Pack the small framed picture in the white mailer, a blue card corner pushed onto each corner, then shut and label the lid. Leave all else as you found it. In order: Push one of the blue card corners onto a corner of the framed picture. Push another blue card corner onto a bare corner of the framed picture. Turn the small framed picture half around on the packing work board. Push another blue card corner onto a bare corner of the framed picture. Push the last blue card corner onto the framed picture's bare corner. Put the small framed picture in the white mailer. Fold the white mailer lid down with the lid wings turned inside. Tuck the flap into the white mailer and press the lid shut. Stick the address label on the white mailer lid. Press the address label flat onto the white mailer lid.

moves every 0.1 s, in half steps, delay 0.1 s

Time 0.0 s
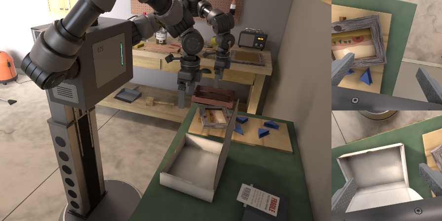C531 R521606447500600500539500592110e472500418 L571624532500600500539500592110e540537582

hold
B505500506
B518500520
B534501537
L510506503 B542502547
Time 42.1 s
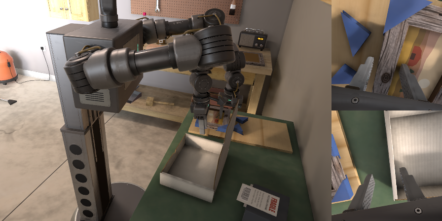C531 R543645456516599495469500405046e532545408 L580657499500600500405500531047e558553546

hold
hold
hold
L498500501
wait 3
L500488500
L503476500502500499535
L515464494503498500500
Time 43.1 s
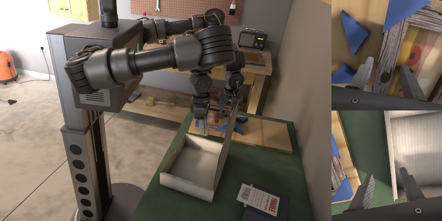C531 R543645456516599495469500405046e532545408 L579657499500600500405500531047e558553546

L532462489504492499500
L563480489509484499500e499508451
R501500502 L586506497513476498500e502540432
R506500508 L582522524515474497500e504550448
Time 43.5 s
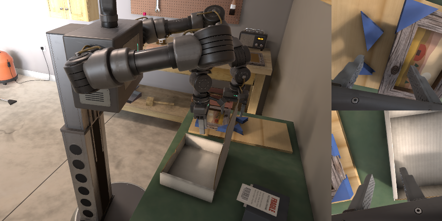C531 R543645457516599495469500405046e532545408 L587650498501600503403500525082e557550541

R511500519 L563524553513478498500e505548484
R518500541 L540518558510484497500
R526502563e505504561 L522512544506488498500
R535506576 L508506521
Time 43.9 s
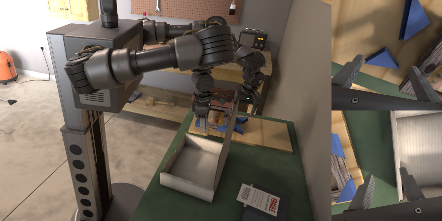C531 R546645461516599495469500405046e532545412 L601654505500599513400499509082e558560535

R540512582 L502502506
R536516577
R533516565
R523512545
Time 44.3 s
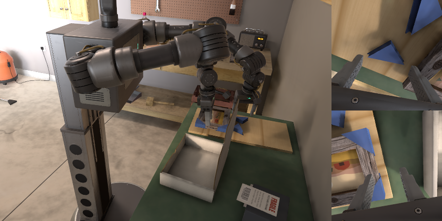C531 R553647477516599495469500405046e533549429 L602655508500599514400500506082e558561535

R513508528
R504504512
hold
hold
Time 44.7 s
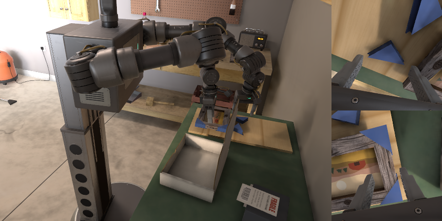C531 R557649484516599495469500405046e532552436 L602655508500599514400500506082e558561535

hold
R500508500 L500510500
R500518497 L500522500
R499526496 L500532500
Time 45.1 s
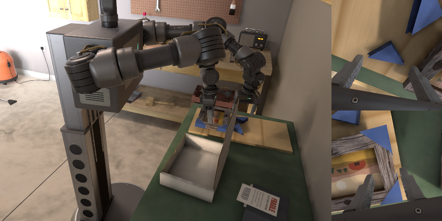C531 R557650484516599495469500405046e533552436 L602656508501599514400500506082e558561535

R502528496 L500536500
R500526497 L500528500
R500520500 L500516500
hold
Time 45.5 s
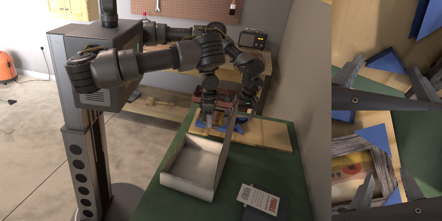C531 R557656483516599495469500405046e533556436 L602663508500599514400499506082e559566534

hold
hold
R499500498499500498460
R499500498500500500460
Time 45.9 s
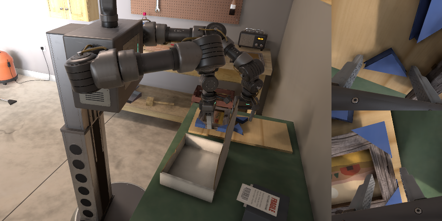C531 R557657483516599495469500405046e533557436 L602663508500599514400500506082e559566534

R500500500500500500460
hold
hold
R498500501500500500460
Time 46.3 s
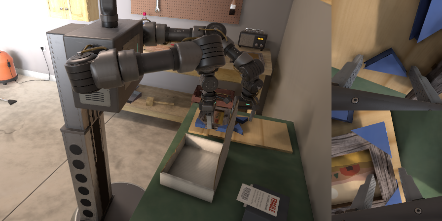C531 R557657483516599495469500405035e533557436 L602663508500599514400500506082e559566534

R498500501500500500470
hold
R500500500 L500500500502500499482
hold
hold
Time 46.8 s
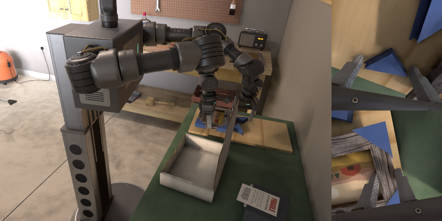C531 R557657484516598495469500405030e533557436 L602663508501599514400500506082e559566533

hold
hold
hold
hold
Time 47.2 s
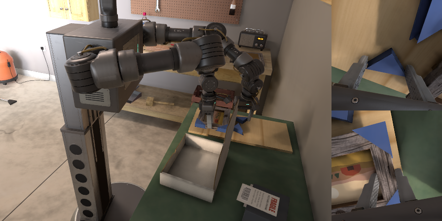C531 R557657484516598495469500405030e533557436 L602663508501599514400500506065e559566533

hold
hold
hold
hold
R500502500
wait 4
L500488500
L498474501
L500454503498496501500
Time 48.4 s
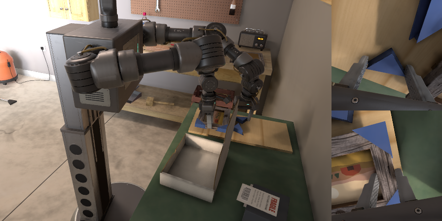C531 R557657484517598495469500405030e533557436 L602662508501599514400500506065e559566533

L498442504497488500500
L494446509497468500500
L492462516497446500500
L489478523497424500500
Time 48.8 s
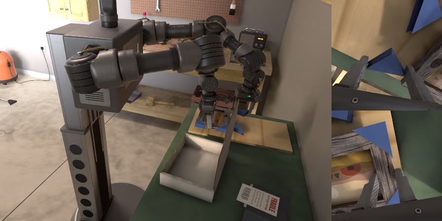C531 R557657483517598495469500405030e533557436 L601652509500599513400501495064e558559537

L487488527496410498500e503500545
L484496529494402499500e502498553
L484498529496398501500e499494553
L484498529498398501500e498496548
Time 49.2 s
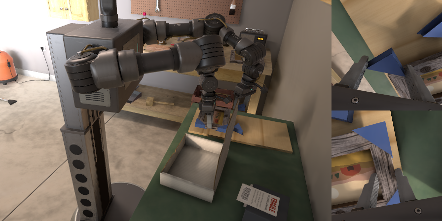C531 R557657483517598495469500405030e533557436 L598649514494600508422500437064e559558547

L484500529501398504500e498502551
L484502529500398507500e497502547
L484504529501400509500e495506548
L487508527503408508500e495512548
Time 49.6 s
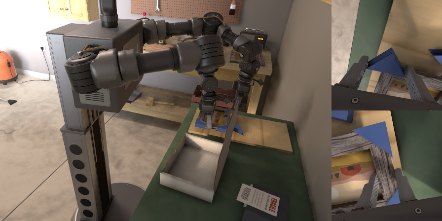C531 R557657483517598495469500405030e533557436 L595649521488599500486498401064e558558557

L489516523502420506500e495512544
L492532513501448504500e498518524
L495544506500472503500
L498542501
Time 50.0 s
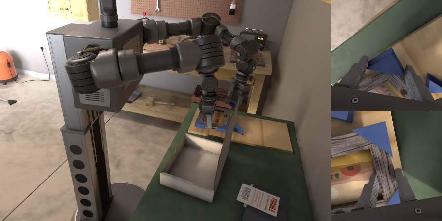C531 R557657484517598495469500405030e533557436 L593652525486599493541500409064e558561565

L500532500
L502516499
hold
L500500500
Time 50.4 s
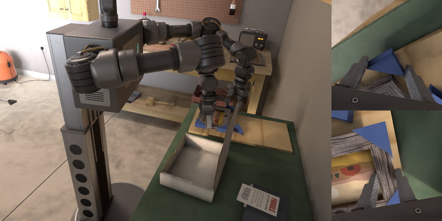C531 R557657484517598495469500405030e533557436 L593659526485599493546500411064e558566565

hold
L500500500500498500500
L496498495500496500500
L493498490500494500500
L493498490
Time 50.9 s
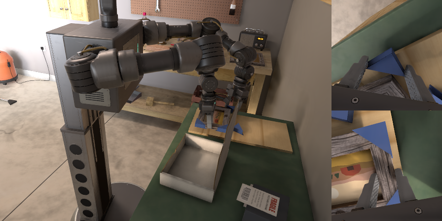C531 R557657484517598495469500405030e533557436 L592659525486599492547500412064e558566566

L493498493
L495494496
L498492497
L495494496
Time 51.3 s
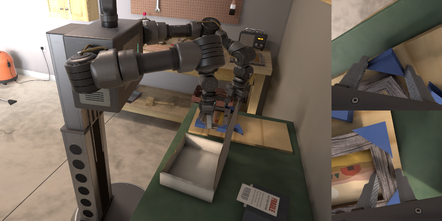C531 R557657484517598495469500405030e533557436 L591659524486599492548500412064e558566566

L493498493500500503500
L494500495496500508500
R500500500 L494504495492500516500
L495504496490500517500
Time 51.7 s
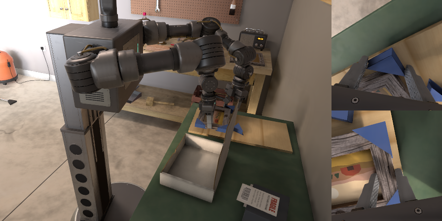C531 R557657484517598495469500405030e533557436 L590658523483598491548500412065e558566566

R501500502 L494502495492500513500
L490500493496500508500
L489500491
hold
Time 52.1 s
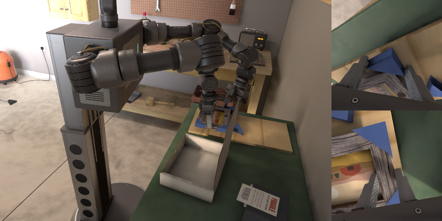C531 R557657484516598494469500405030e533557437 L588658522474595486548500412064e558567563

hold
L500500500
hold
L500500500500500500522
hold
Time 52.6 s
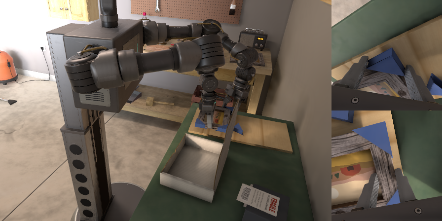C531 R557657484516598494469500405030e533557437 L587658521474595486548500412064e558568563

hold
hold
hold
hold
L502500499502502499500
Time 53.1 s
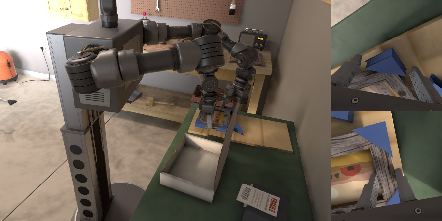C531 R557657484517598495469500405030e533557437 L587658521474595486548500412086e558568563

L511500502505518486500
R499502498 L522500504508534474488
L525498504510538470500
L524498502510534473463
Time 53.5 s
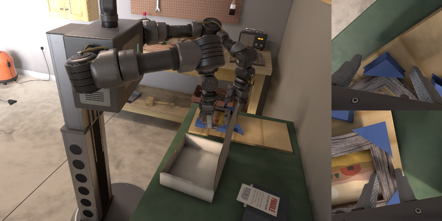C531 R557657484517598495469500405030e533557436 L591659521484598493533499406084e558565562

R499500498 L514500502505522484500
L506500501
hold
L499500498500498500500
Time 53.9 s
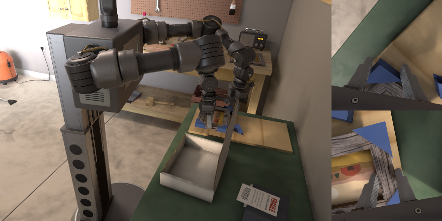C531 R557657484517598495469500405030e533557436 L593658522493600498520500402049e558563562

L490500493500494500500
R501500502 L479500488500492500500
L475498486500490500500
R502500503 L476498488500488500500
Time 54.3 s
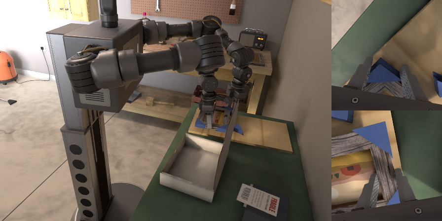C531 R557657484517598495469500405030e533557436 L590659520493600498525500403050e558563563

R504502505 L479500488
R506500505 L482500486500496503500
R509502506 L483500483500504503500
R510502507 L482500479498512504500
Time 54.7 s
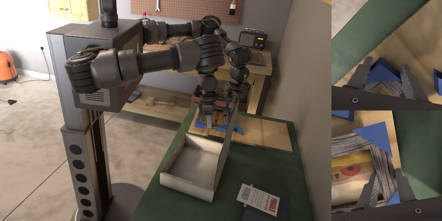C531 R557657483516599494472499404030e533557436 L588658519495600499529501404051e558563564

R510500510
hold
R509500513
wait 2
R507500510 L492500489
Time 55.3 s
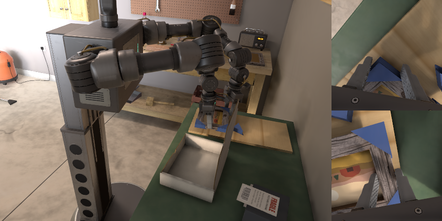C531 R557657483516599493471498404030e533557437 L587658518495600500523501403051e558563563

R505500506 L495500494496498505506
R504500505 L502500496
R502500503 L506498498497498502500
R501500502 L504490499
